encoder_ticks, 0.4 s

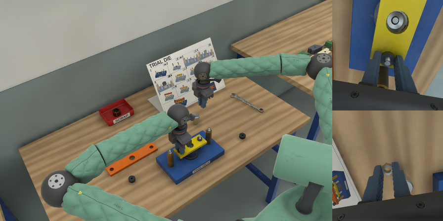R joints 108 35 -107 96 104 -82 -42, 821 -118 90, 1 0 -100, -98 -18 -1, 16. L joints 103 46 -93 126 -80 90 0, 595 122 107, 0 0 -100, -98 -18 0, 23. Torso joints 497. Base. Camera -199 480 1147, 68 -27 -68, -42 -91 -7
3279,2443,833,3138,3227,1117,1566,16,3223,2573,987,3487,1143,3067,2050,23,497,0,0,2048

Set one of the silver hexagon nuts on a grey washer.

3283,2442,840,3134,3233,1105,1564,0,3223,2573,986,3486,1143,3068,2049,0,497,0,0,2048
